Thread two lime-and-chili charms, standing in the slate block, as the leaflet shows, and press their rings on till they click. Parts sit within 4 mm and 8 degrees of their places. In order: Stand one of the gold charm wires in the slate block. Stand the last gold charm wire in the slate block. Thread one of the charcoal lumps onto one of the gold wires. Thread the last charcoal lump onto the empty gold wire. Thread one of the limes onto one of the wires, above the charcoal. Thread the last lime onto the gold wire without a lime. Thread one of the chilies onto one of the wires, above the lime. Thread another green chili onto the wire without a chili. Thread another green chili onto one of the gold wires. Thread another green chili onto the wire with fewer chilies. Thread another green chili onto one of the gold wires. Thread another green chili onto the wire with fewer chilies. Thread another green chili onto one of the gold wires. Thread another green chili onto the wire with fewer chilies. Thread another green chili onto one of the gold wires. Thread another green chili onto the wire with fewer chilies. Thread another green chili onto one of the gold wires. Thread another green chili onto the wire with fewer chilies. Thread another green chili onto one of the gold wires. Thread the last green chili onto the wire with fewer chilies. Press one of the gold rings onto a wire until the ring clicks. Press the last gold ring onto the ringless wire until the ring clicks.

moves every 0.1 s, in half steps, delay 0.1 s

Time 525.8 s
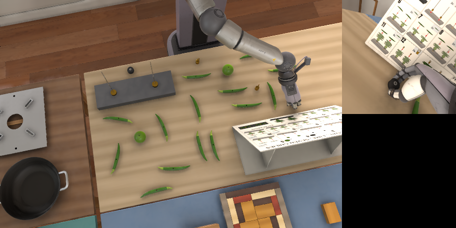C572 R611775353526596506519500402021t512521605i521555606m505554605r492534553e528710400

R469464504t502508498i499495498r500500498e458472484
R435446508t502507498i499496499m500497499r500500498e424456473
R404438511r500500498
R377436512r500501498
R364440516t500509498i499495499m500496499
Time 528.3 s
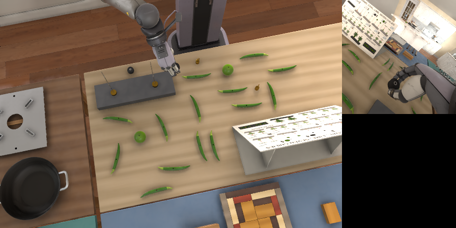C572 R489721366526596504519499402021t513521604i520555606m505554605r492536547e431706445

R382458521
R405468518
R441480511
Rt501508499i499495499m500497499
R489496502t501507499m501498499r500500501
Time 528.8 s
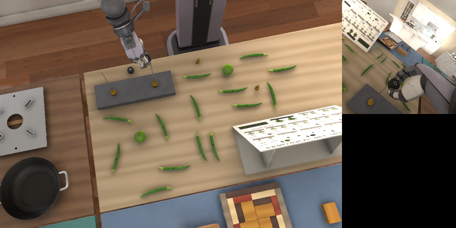C572 R469714370526596505519500402021t514521604i520555605m505553605r492536547e430711450

hold
hold
hold
R502498500
hold
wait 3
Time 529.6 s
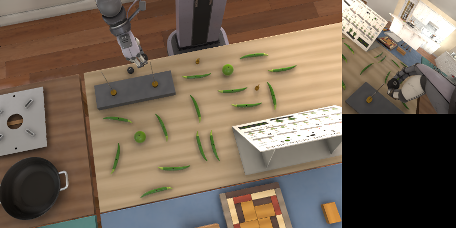C572 R468714370526596505519500402021t514520605i520555606m506554605r492536548e430711450

R504498499
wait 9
R510502502
R516508501
R522510502500500498500
R524512503
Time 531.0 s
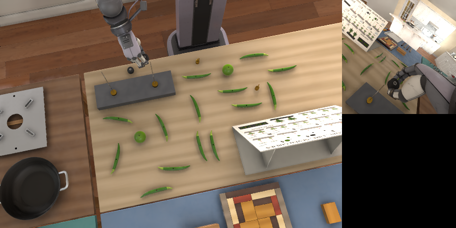C572 R470715370526596505519500402021t514520605i520555606m506554605r492536548e430711450

R522512504
R516514503
R510514502
R506514501
R504514501m500499500r500499501
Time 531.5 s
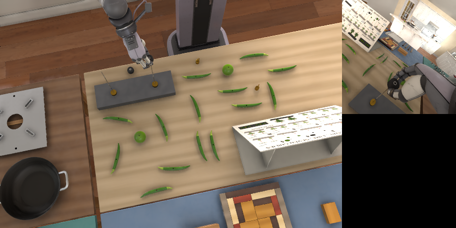C572 R473718370527596505519500402021t514520605i520555606m506554605r492536548e430712451

R504516501
R502522500
R502530500
R502548500
R502566500
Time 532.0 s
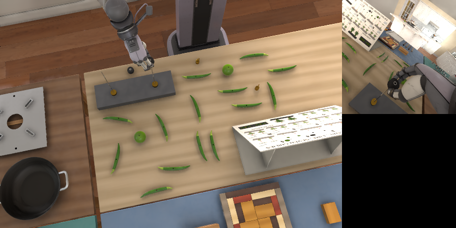C572 R473723370527596505519500402022t514520605i520555606m506554605r492535549e429714452

R502586500
R502600500
R502608500
R502612500
R504612501
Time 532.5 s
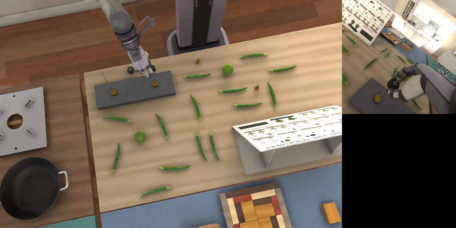C572 R473742370527596505519500402022t514520605i520555606m506554605r492535549e429719457

R502612502
R502602502
R502590502
R502570500
R502550500
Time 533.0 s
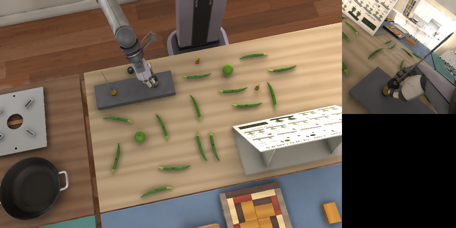C572 R473760370527596505519500402022t514520605i520555606m506554605r492535549e430721460

R502528500
hold
R502504500
hold
hold
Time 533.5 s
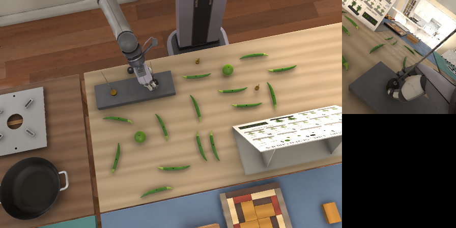C572 R473766370527596505519500402022t514520605i520555606m506554605r492535549e430721460

hold
R502496500t500504499i499497499
Rt501500500i500499500m500499500
Rt500498500i500502500m500502500
R502496500t500497500i500503500m500504500
Rt500496500i500504500m500505500
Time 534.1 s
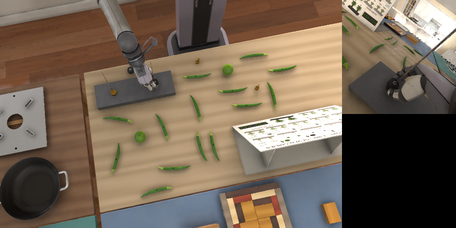C572 R473765370527596505519500402024t514519605i520557606m506555605r492535549e430721460

Rt500493500i500508500m500509500r500500502
Rt500496500r500499504
Rt499498500r500499505
R498498500t499499500i500502500m500503500r500499504
R486486497t499493500i500508500m500508500r500500503
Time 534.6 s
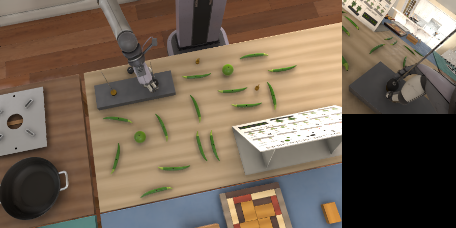C572 R473765370527596505519500402039t513513605i520565606m506565605r492534553e429721460

R468472496500502500500
R444454497500508500500
R424444505500518500500
R413452528500536500500
R410470551500556500500
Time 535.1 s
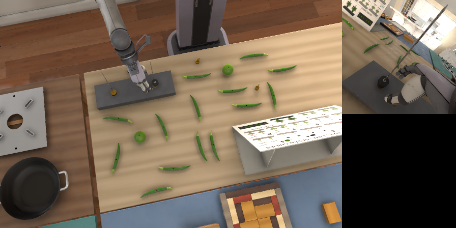C572 R464758370527596503514500401053t512507605i520573606m506572605r492534555e430724465

R420494574500570500500
R431510588500578502500
R437524593502576502500
R439532590502570502500e548542607
R449542569502550500500
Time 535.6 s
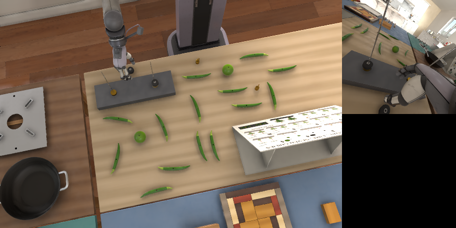C572 R447759386525596490463500407053t512506605i520573606m506572605r492534555e436732486

R466546548
R483538525500512500500
hold
hold
hold
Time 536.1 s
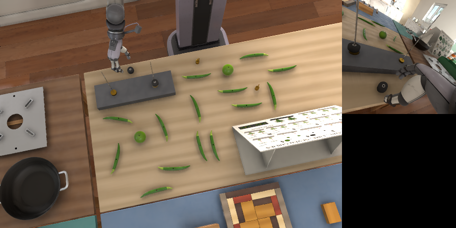C572 R442765392524596486452500412053t512506605i520573606m506572605r492534555e441736493

hold
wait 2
R509504496t500504500i500497500m500495500
R516512491502500500500
R523522486t500504500i500497500m500495500
R523532486t500504500i500496500m500495500
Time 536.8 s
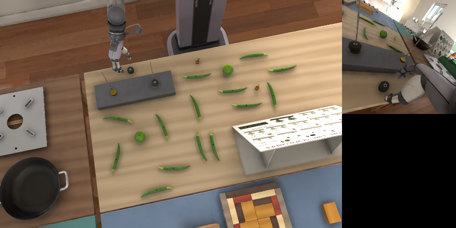C572 R444767391524596487452500412046t512510605i520570606m506567605r492534555e440736492

R520538490t500504500i500496500m500495500e493494493
R514540493t500504500i500495500m500495500e491482494
R509536496t500504500i500494500m500495500e491482496
R505526497500500502500t500504500i500494500m500495500
R504516499t500505500i500493500m500495500
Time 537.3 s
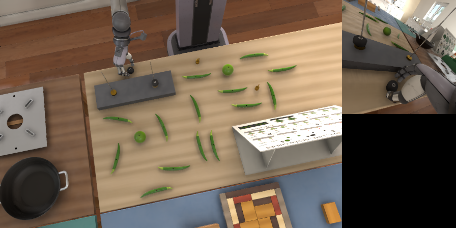C572 R447774390524596487452500413032t513516605i520562606m506559605r492534555e439734491

Rt500505500i500493500m500495500
Rt500505500i500493500m500494500
Rt500505500i500493500m500494500
Rt500501500m500497500
Rt500506499i499497499m499498499
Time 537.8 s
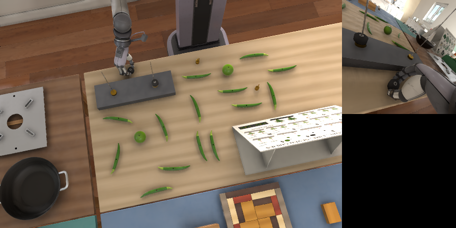C572 R447775390523596487452500412022t513519605i521554606m506553606r492534555e439733491

Rt501511497i499496498m499497498r500500498
Rt501512497i499496498
Rt501512497i499493498m500495498r500500498
Rr500500498
R500496498t500508498i499493498m500496499r500500498
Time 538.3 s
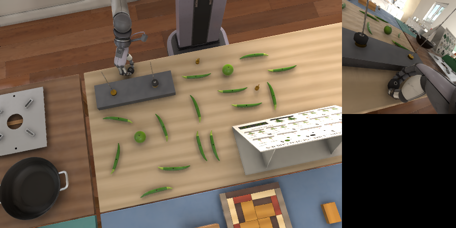C572 R447775390523596487452500412020t513521605i520554606m505553605r492534553e439734491

R496478497r500500498
R489452492m500497499r500500498
R475420483t501509498i499495499r500500498
R459396471500498500500
R446380463500492500500e473474450
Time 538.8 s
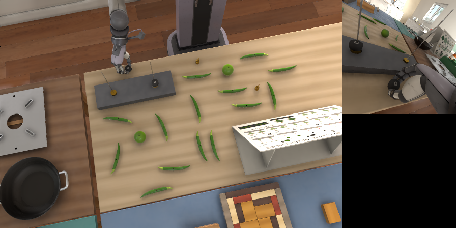C572 R443765388523596487452500413020t512521604i520554606m505553605r492534550e437731489

R439372457500486500500r500501499e471474439
R440366455500478500500e471470431
R444362454500474500500e471464421
R456358453500470500500
R467356449500468500500
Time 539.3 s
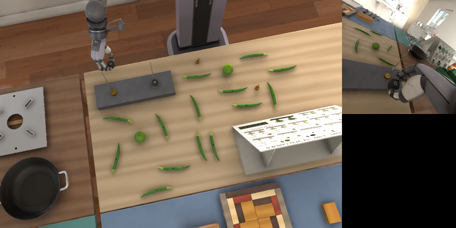C572 R431737378525596491466501406020t512521604i520554606m505553605r492535549e431725475

R478364436500470500500
R484376425500474500500t502510498i499493498m500496499
R487402424500480500500t502511498r500501499
R489428433t502512498
R493458454498494500500r500501499
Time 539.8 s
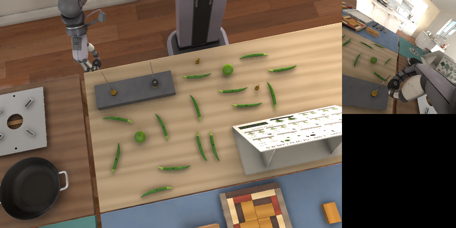C572 R427716365527596496481501402020t512521605i521554606m505553605r492536548e429712455

R497478475m500495498r500500499
Rt502510498m500496498
Rt502508498i498494498m500497499
Rr500500501
Rt501509498
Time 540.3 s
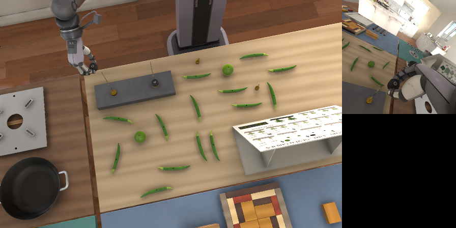C572 R426715363527596495481500402020t513520605i520554606m506553605r492536547e429710452

hold
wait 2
R510502500
R517506497502500500500
R523508496
R527508495
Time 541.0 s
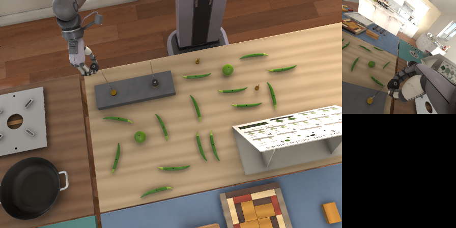C572 R428716363527596496481501402020t513520605i520554606m506553605r492536548e429710452

R525508497502500500500
R519510498
R513512498t500509498i500494499
R506514499
R504514501
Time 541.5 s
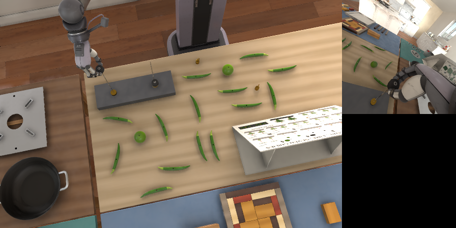C572 R431718362526596496481502402020t513520605i521554606m506553605r492536548e429710452

R502516500
R502522500
R502530500
R502548500
R502564500
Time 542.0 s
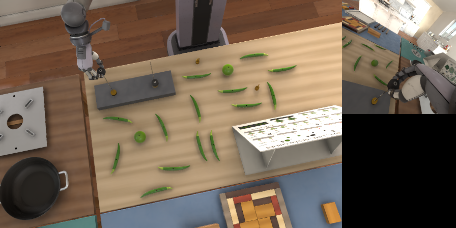C572 R431723362527596496481502402020t512520605i521554606m506553605r492536548e429712454

R502584502
R502598502
R502608502
R502612502
R502614502
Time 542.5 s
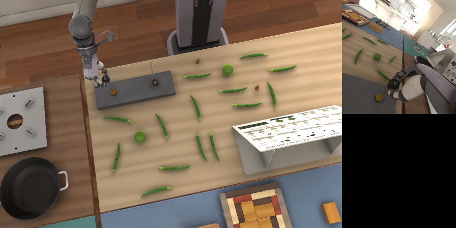C572 R431744362526596497481502402020t512520605i521554606m506553605r492536548e429715459

R502612500
R502602502
R502590502
R502568502
R502550500
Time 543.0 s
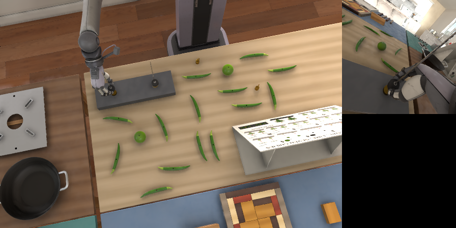C572 R431762362527596497481502402020t512520605i521554606m506553605r492536548e429717461

R502528500
hold
R500504500
hold
hold
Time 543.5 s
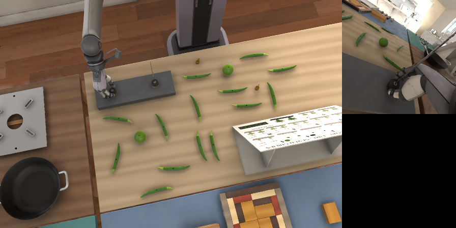C572 R431766362527596496481502402020t512520605i521554606m506553605r492536548e429717461

R502498500
Rt501507499i499495499m500498499
R502496500t500502500i500498500m500499500
R502494500t500499500i500501500m500501500
Rt500498500i500502500m500502500
Rt500497500i500503500m500503500
